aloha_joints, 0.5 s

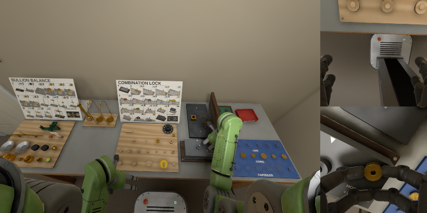R joints 16 -3 9 109 116 153 162, 401 -289 70, 0 0 -100, 48 -88 0, 19, tips 19 -18 130, 18 17 130, -18 6 126, -18 -7 126. L joints -6 -59 30 137 126 140 -138, 189 187 121, 0 0 -100, 0 -100 0, 126, tips 18 74 147, 18 -74 147, -18 -74 147, -18 74 147. Torso joints 804. Base. Camera 106 1 813, 61 2 -79, 2 -100 0
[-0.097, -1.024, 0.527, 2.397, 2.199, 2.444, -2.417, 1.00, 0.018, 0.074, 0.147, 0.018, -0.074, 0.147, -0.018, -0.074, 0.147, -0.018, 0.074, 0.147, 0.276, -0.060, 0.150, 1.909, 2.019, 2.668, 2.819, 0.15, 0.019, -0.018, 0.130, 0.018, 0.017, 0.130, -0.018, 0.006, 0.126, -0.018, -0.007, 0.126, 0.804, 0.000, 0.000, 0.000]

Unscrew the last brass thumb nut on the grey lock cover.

[-0.096, -1.023, 0.527, 2.397, 2.199, 2.444, -2.418, 1.00, 0.018, 0.074, 0.147, 0.018, -0.074, 0.147, -0.018, -0.074, 0.147, -0.018, 0.074, 0.147, 0.288, -0.082, 0.288, 1.770, 2.075, 2.603, 1.787, 0.04, 0.019, -0.016, 0.129, 0.018, 0.012, 0.128, -0.018, 0.011, 0.129, -0.018, -0.012, 0.129, 0.804, 0.000, 0.000, 0.000]
